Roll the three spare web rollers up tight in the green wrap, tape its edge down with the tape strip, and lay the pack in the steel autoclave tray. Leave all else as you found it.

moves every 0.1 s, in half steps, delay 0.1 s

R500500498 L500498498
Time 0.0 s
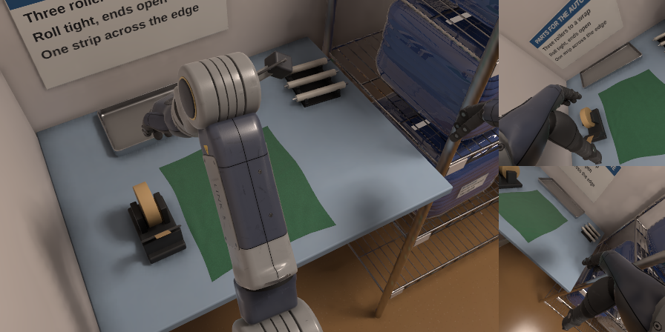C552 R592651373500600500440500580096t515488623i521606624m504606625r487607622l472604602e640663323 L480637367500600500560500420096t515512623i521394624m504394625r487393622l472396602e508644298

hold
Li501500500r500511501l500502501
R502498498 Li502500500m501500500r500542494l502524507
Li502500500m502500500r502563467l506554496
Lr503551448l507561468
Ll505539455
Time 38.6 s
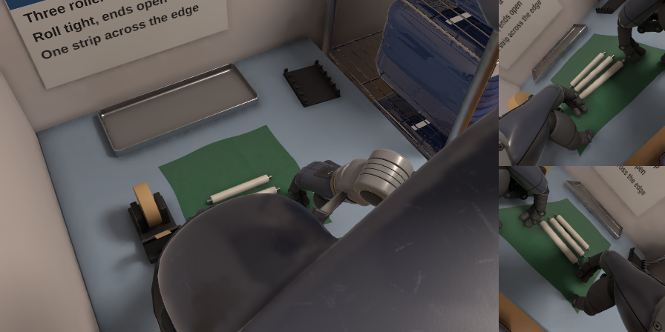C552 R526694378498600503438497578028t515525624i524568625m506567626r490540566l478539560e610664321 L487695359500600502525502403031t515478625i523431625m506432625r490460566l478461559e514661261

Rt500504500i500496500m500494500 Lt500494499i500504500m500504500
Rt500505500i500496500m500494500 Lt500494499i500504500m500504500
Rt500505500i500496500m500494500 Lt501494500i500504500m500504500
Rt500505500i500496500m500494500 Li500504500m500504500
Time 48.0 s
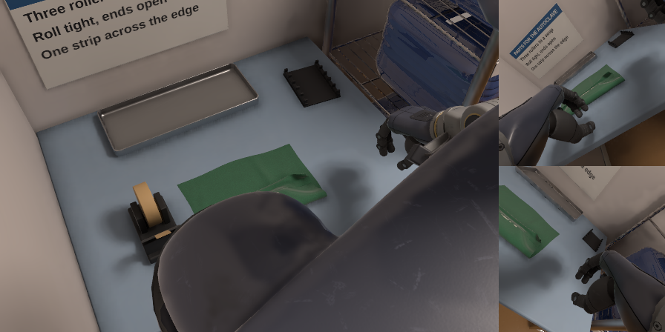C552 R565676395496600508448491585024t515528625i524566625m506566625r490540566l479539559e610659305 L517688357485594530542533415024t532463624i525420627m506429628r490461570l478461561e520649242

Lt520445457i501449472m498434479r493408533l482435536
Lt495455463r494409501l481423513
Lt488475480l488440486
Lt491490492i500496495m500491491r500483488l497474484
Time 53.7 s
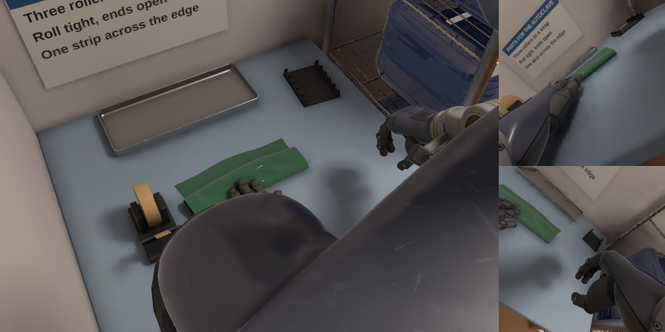C552 R565676395496600508448491585024t515528625i524566625m506566625r490540566l479539559e610659305 L504709377480590540540544420030t556396575i527356597m504346601r483355597l460377585e514660260

L477502546i500503503
L477502546i500502501
L477500546
L476500549
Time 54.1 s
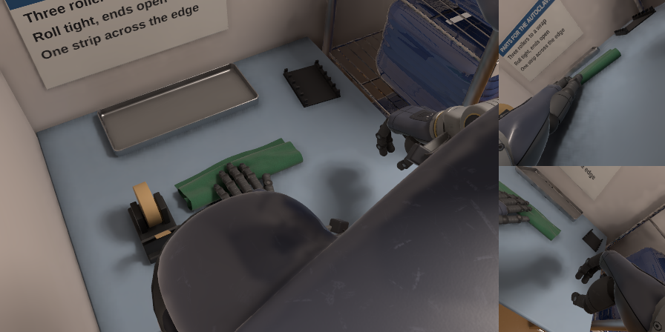C552 R565676395496600508448491585024t515528625i524566625m506566625r490540566l479539559e610659305 L499709386480590540540544420030t556396575i527357598m504345600r483355597l460377585e510663267

L479498542
L492484515i500499500
L509470482i500500501
L526476449
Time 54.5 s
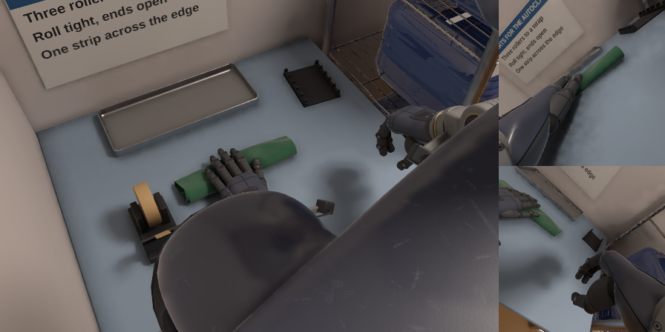C552 R564676395496600508448491585024t515528625i524566625m506566625r490540566l479539559e610659305 L495707394480590539540544419030t556396575i527356596m504347602r483355597l460377585e505665275

L533494433e546480435
L523516454
L506528487
L489522520
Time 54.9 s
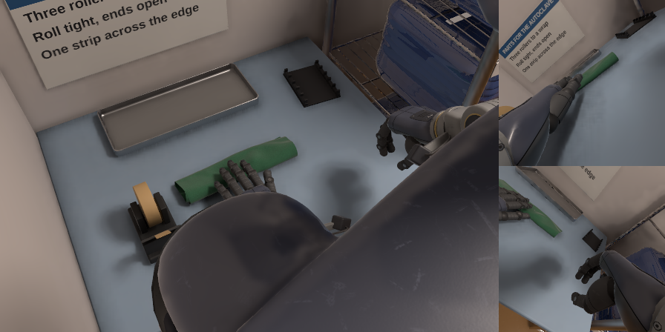C552 R565676395496600508448491585024t515528625i524566625m506566625r490540566l479539559e610659305 L501707383480590539540544419030t556396575i527356597m504347602r483355597l460377585e513662264

L479508542
L476502547
L476500547
L477498546r500501501
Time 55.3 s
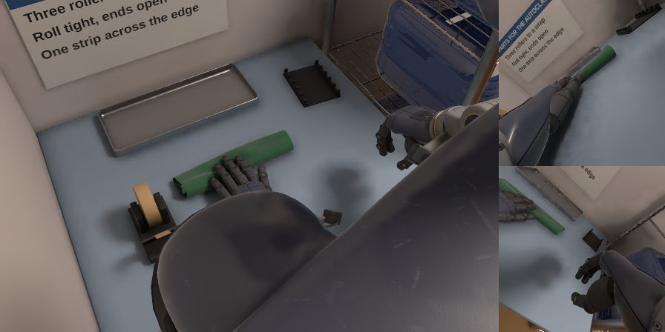C552 R564676395496600508448491585024t515528625i524566625m506566625r490540566l479539559e610659305 L496709392480590540540544420030t556396575i527356596m504346601r483354596l460377585e506665274

L477500546
L477500546
L481496542
L494482515
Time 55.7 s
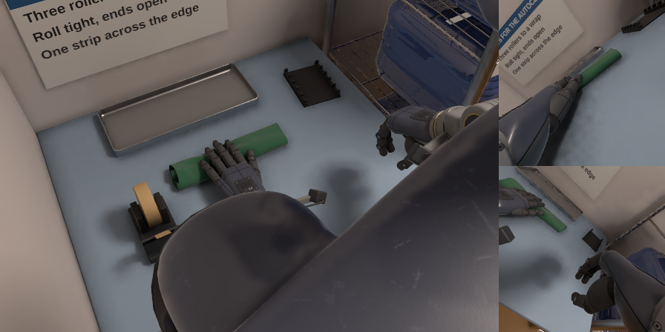C552 R565676395496600508448491585024t515528625i524566625m506566625r490540566l479539559e610659305 L491709403480590539540544420030t556396575i527356596m504347602r483355597l460377585e499666285

L509470480
L525474447
L533488431
L520496452
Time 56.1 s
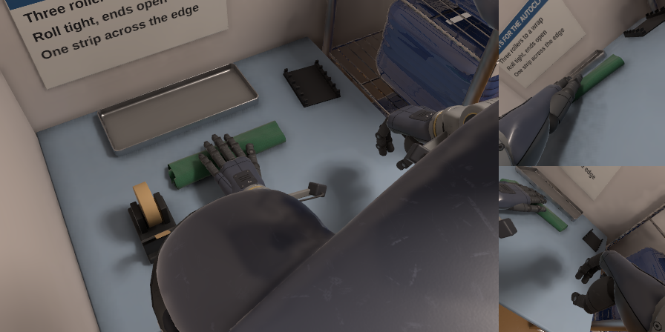C552 R565676395496600508448491585024t515528625i524566625m506566625r490540566l479539559e610659305 L494704397481590539540544419030t555396575i527356597m504347602r483355597l460377585e505665275

L505498483
hold
hold
hold
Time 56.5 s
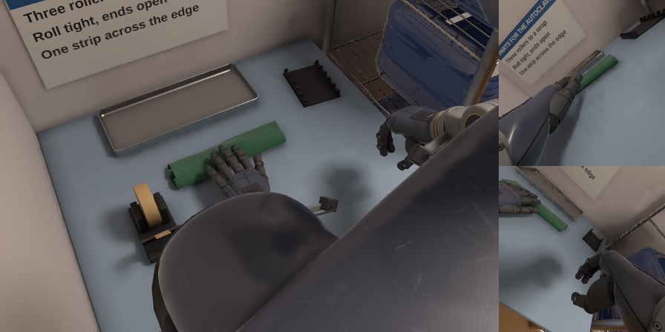C552 R565676395496600508448491585024t515528625i524566625m506566625r490540566l479539559e610659305 L496704393480590539540544419030t555396575i527356597m504347602r483355597l460377585e507665273

hold
L497518496
L494536499
L486526515
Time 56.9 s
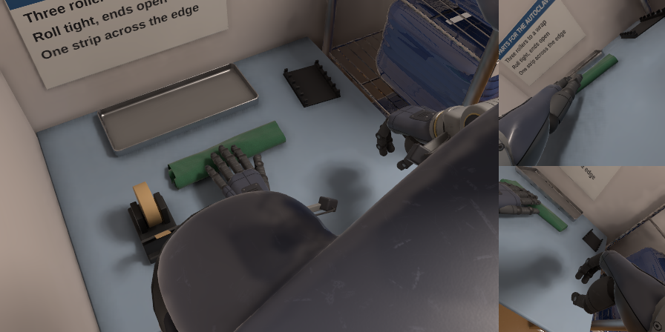C552 R565676395496600508448491585024t515528625i524566625m506566625r490540566l479539559e610659305 L496705393480590539539544419030t555396575i527356597m504347602r483355597l460377585e507665273

L481506532
L480502538
L482502538
L482500538m500502502
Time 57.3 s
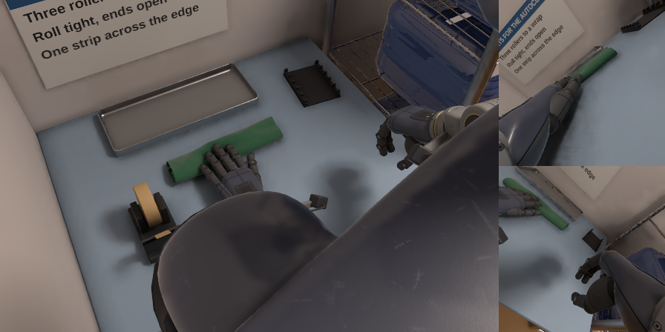C552 R565676395496600508448491585024t515528625i524566625m506566625r490540566l479539559e610659305 L492709399480590540540544420031t555396575i527356597m504345600r483355597l460377585e503666279

L484496535m500502502
L492484515m500502502
L505472491m500502502
L514478465m500500501
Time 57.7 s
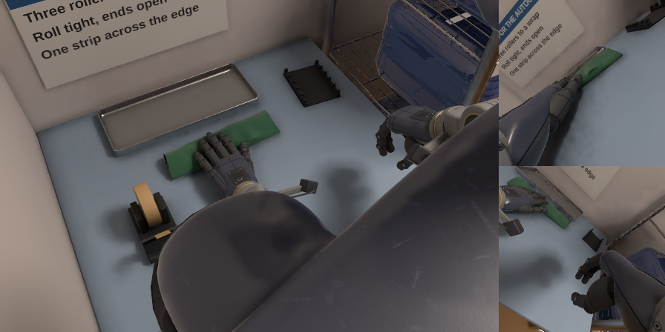C552 R564676395496600508448491585024t515528625i524566625m506566625r490540566l479539559e610659305 L489707405480590539540544419030t555396575i527356597m504347602r483355597l460377585e498666286

L522496452m500499500
L515514467
L503526493
L491520518m500500499
